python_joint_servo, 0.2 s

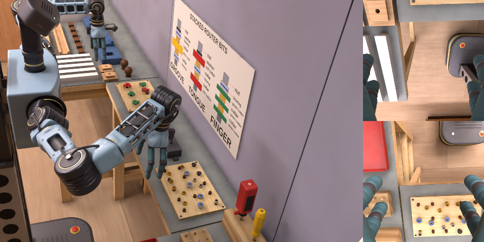R joints 133 81 -111 112 110 -116 -55, 351 -370 239, -17 0 -98, 0 100 0, 95, tips 19 -56 131, 19 56 131, -19 56 131, -19 -56 131. L joints 44 112 -35 112 -71 94 -82, 332 479 209, 0 0 -100, 0 -100 0, 112, tips 19 66 131, 19 -66 131, -19 -66 131, -19 66 131. Torso joints 652. Base. Camera 77 -1269 1044, 31 76 -57, 94 -32 9
right.servo_j([2.314, 1.412, -1.932, 1.960, 1.925, -2.017, -0.966])
right.gripper.move(0.095)
right.move_thumb(0.019, -0.056, 0.131)
right.move_index(0.019, 0.056, 0.131)
right.move_middle(-0.019, 0.056, 0.131)
right.move_ring(-0.019, -0.056, 0.131)
left.servo_j([0.760, 1.957, -0.604, 1.951, -1.240, 1.641, -1.424])
left.gripper.move(0.112)
left.move_thumb(0.019, 0.066, 0.131)
left.move_index(0.019, -0.066, 0.131)
left.move_middle(-0.019, -0.066, 0.131)
left.move_ring(-0.019, 0.066, 0.131)
torso.move(0.652)
base.move(0.000, 0.000, 0.000)

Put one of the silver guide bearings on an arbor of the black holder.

right.servo_j([2.316, 1.418, -1.931, 1.964, 1.924, -2.019, -0.968])
right.move_index(0.019, 0.055, 0.131)
right.move_middle(-0.019, 0.055, 0.131)
right.move_ring(-0.019, -0.055, 0.131)
left.servo_j([0.764, 1.962, -0.606, 1.957, -1.237, 1.640, -1.423])
base.move(0.034, 0.036, 0.000)
